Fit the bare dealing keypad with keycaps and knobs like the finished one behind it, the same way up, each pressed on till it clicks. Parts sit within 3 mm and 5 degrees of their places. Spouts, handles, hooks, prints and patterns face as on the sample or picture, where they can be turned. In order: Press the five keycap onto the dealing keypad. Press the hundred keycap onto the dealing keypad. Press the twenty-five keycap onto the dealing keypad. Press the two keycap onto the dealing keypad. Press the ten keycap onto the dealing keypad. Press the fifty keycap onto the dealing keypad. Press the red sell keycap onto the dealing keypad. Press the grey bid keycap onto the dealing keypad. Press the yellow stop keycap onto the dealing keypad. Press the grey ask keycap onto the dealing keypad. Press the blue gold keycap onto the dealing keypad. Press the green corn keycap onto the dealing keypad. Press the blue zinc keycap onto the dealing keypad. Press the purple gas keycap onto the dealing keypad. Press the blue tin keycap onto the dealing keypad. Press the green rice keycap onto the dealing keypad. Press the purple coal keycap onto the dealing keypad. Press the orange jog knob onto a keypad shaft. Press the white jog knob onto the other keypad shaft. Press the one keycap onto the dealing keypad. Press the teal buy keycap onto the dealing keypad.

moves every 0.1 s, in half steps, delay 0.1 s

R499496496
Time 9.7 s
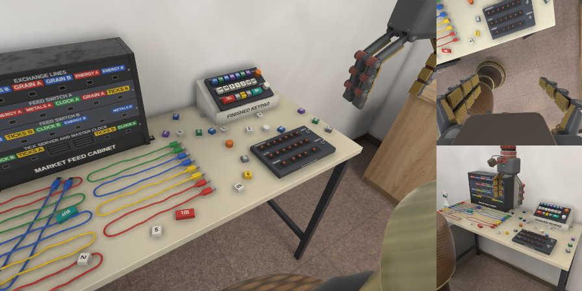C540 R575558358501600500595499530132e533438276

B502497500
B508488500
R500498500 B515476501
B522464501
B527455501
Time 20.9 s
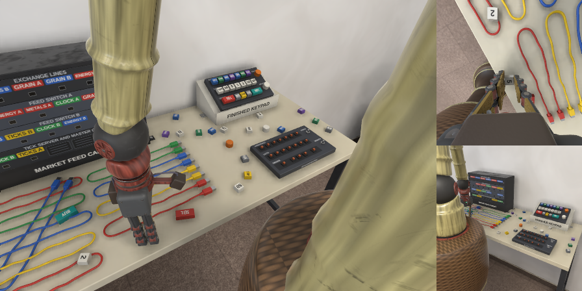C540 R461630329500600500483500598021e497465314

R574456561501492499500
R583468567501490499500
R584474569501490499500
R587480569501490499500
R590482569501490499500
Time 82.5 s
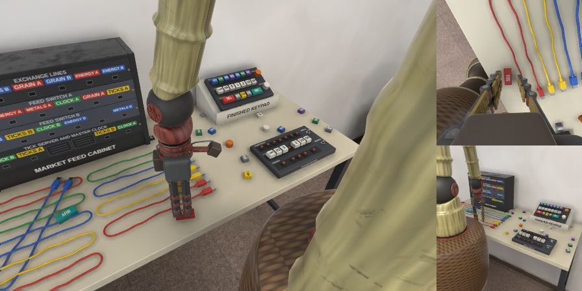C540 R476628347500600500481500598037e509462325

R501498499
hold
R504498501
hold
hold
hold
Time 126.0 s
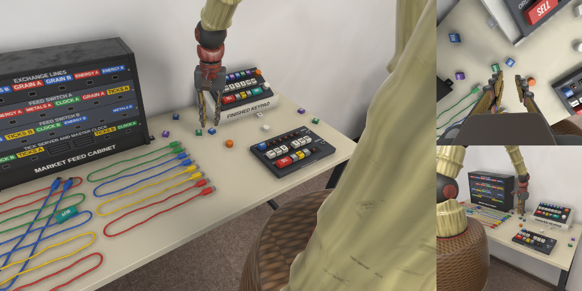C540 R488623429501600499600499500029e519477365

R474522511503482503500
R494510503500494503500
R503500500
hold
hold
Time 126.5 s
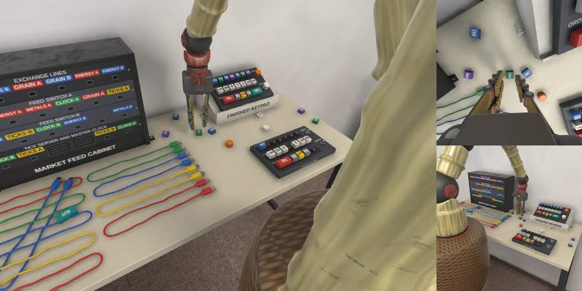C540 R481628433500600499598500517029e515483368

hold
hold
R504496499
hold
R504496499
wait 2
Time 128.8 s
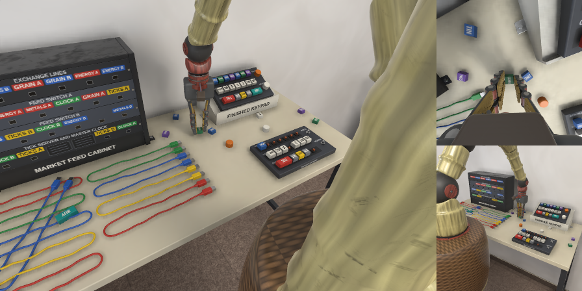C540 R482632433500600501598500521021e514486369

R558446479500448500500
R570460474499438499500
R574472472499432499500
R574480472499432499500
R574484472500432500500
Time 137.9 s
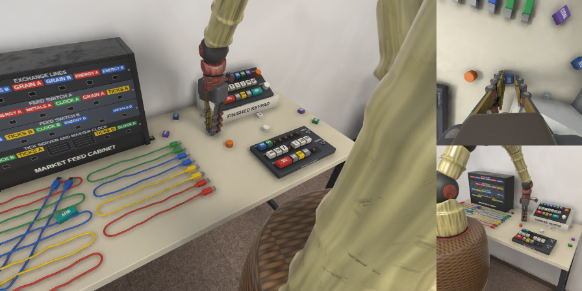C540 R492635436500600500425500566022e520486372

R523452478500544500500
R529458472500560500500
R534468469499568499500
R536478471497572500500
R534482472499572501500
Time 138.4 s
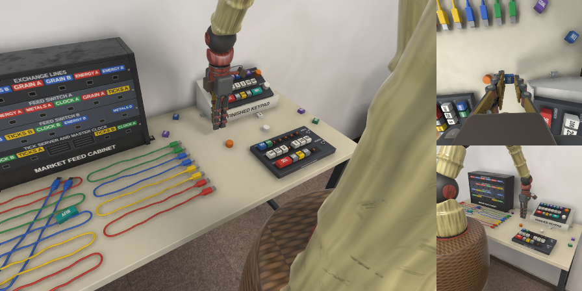C540 R498625430500600501457499590021e524476365

R536486473499572499500
R536486473499572499500
R537486475499572499500
R538488476499572499500
R540490481500572500500
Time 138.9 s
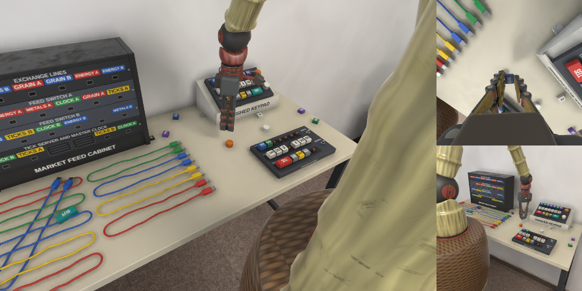C540 R507621423500600500523500597021e530470361

R540492481500572500500
R538492482499572499500
R540494483499572499500
R541494485499572499500
R543494486500574500500
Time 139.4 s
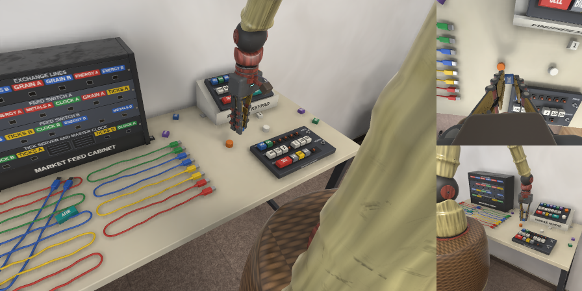C540 R517620419500600500578500562021e535467358

R540494489500574500500
R543496489499572499500
R544498490499572499500
R544500493501572499500
R542500495501572499500
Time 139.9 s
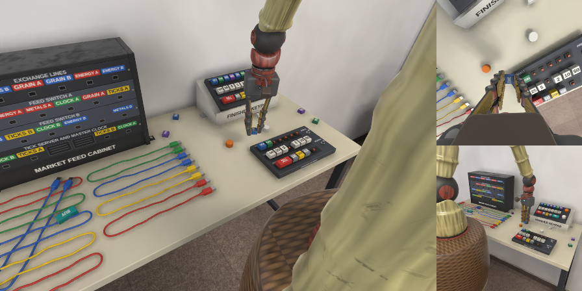C540 R528620416500600499600500499021e541465356

R544500496499572499500
R545502498499572499500
R544506499500572500500
R541508499501566499500
R537508500501558499500
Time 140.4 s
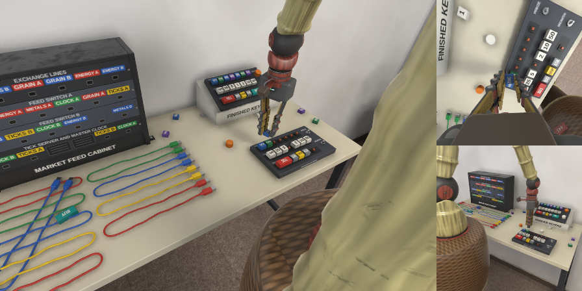C540 R539621415500600499578500437021e547465357

R527510502500542500500
R517512500500524500500
R507508499501510499500
R501500499
R500496497500500500500
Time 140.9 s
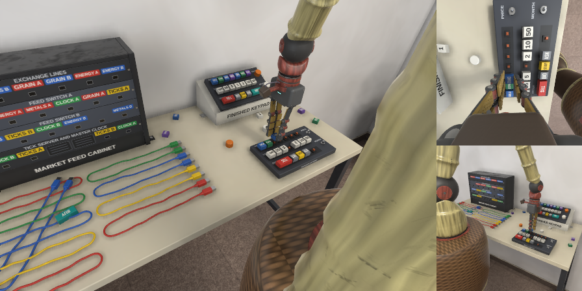C540 R545624416500600500553500415021e550467359

R500496497
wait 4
R499496499
hold
hold
R500498497
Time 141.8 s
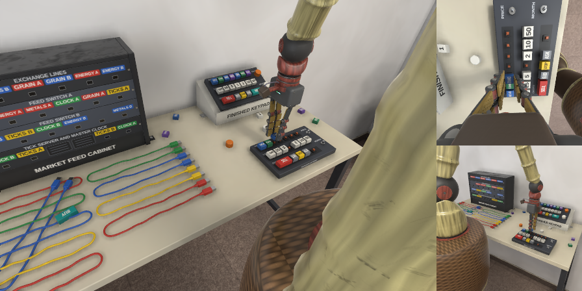C540 R545624416500600500553500415021e549467359

hold
R500500497
R501504496500502500500
R501508496
R500510497
R501512499
R501512499
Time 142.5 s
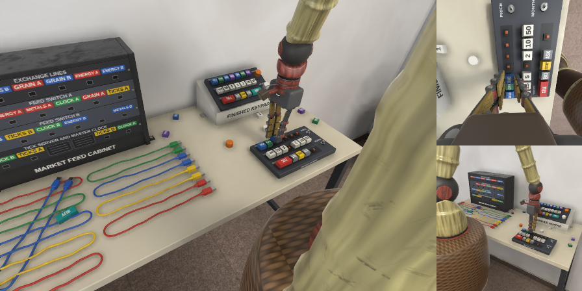C540 R545626416500600500552500414021e549468360

R501512496
R500514494
R501516493
R501520493
R501522490
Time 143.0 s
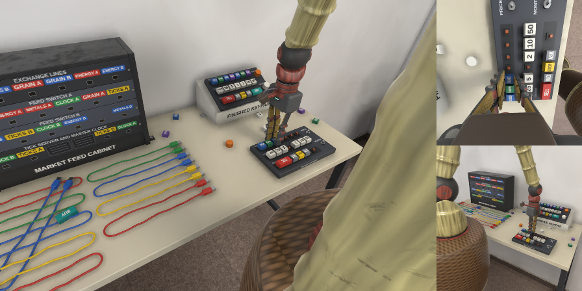C540 R545629416500600500552500414021e549470362

hold
hold
R501508493497500500510
R501498496
R501496496
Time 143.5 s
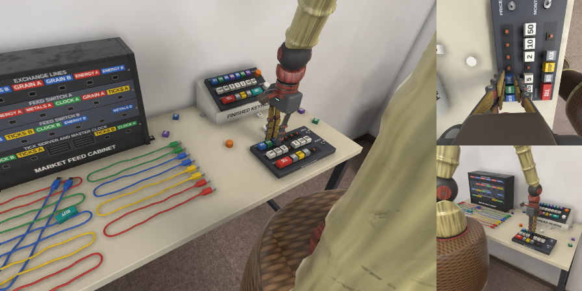C540 R545629416500600500552500414021e549470362

hold
hold
R500494497
R500486497
R501474501501500501505
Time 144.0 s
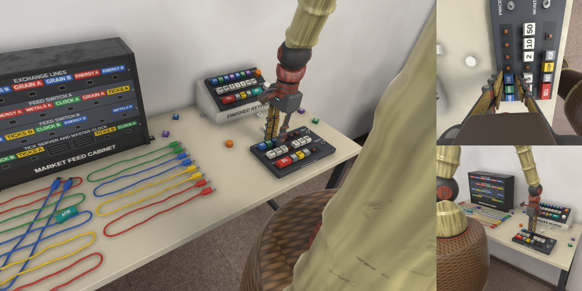C540 R545629415500600499552499414032e549470362

R513462518501498501500
R527456538
R542464563500498500500
R552478578500496500500
R557486584
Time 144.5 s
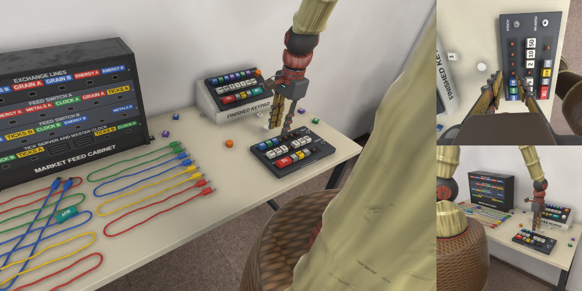C540 R550621423500600500553500415037e552467361

R557490587500498500500
R556494585501496499500
R557498584501496499500
R556500582501496499500
R556502585
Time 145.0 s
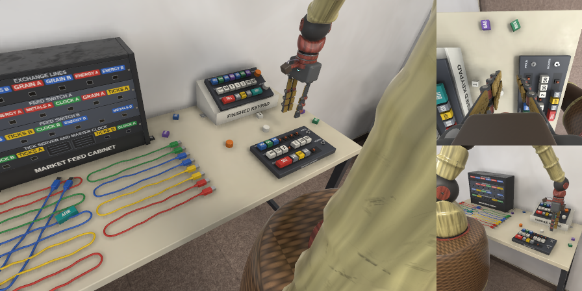C540 R565620447499600499556500417037e560476373

R554510584501496499500
R554514581
R547522571503498500500
R538524558504498499500
R522524534
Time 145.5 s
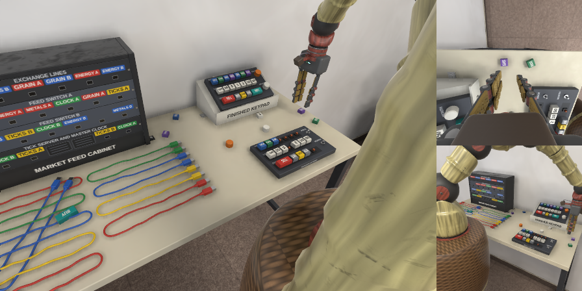C540 R580623469499600499558499418037e568492385

R510518516
R501508501
hold
hold
hold
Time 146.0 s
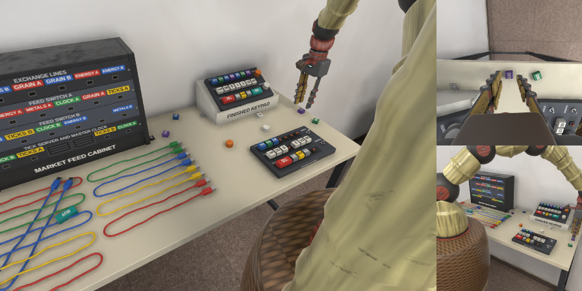C540 R583628475500600500558500419037e570498389

R499498499
hold
R497496497
R497496497
R497496497
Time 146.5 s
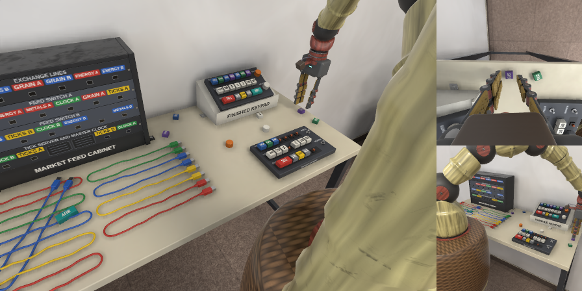C540 R583628475500600500558500419037e570498389

hold
hold
R500506497500498500500
R500518497
R500526497500498500500
R501524499500498500483
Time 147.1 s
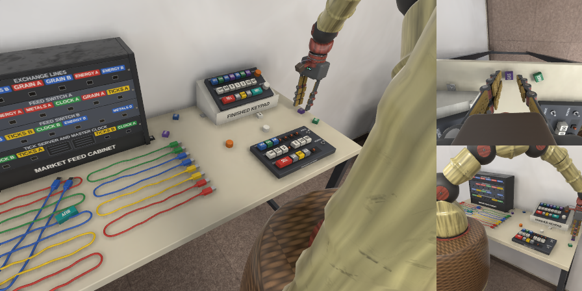C540 R583631475500600500559500419037e570500390

R500518497
R500510497
R499502499
hold
hold
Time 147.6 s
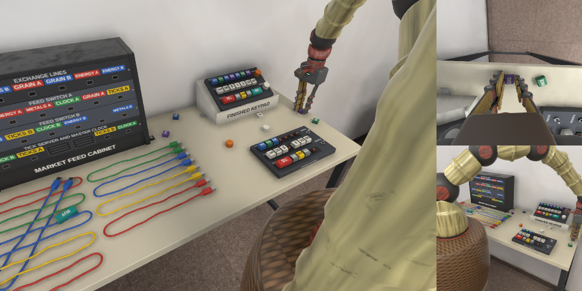C540 R584636475500600500560500420022e570504391

R499496496500500500494
hold
hold
hold
R499492499
R499482499
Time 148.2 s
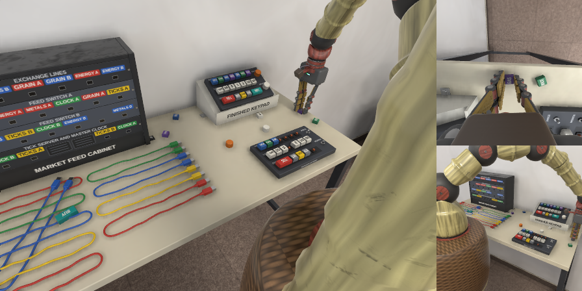C540 R583636475500600500560500420022e570504391

R497468494
R487450479
R475438457500502500500
R460440433500504500500
R448454413500504500500
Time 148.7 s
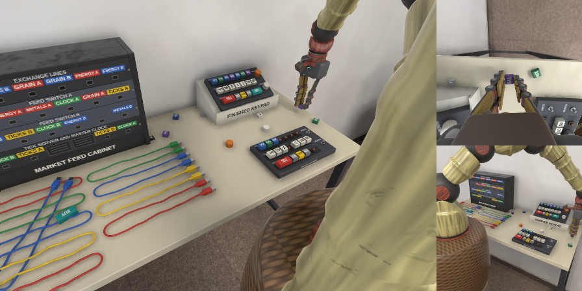C540 R581627471500600500559500419022e569494386

R444468403499504501500
R443478402497504500500
R443486402497504500500
R441490403497504500500
R441496401499504501500
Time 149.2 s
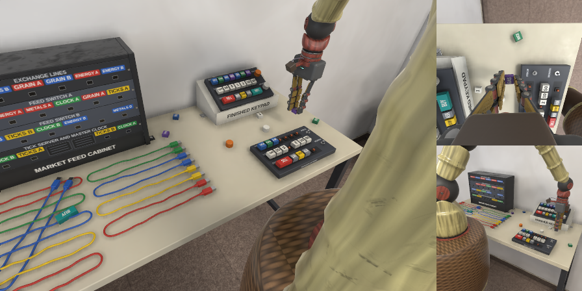C540 R567619447500600501556500417022e561475371

R443502402499504501500
R447510409499504501500
R455516423497504500500
R468522447
R485520473499502501500
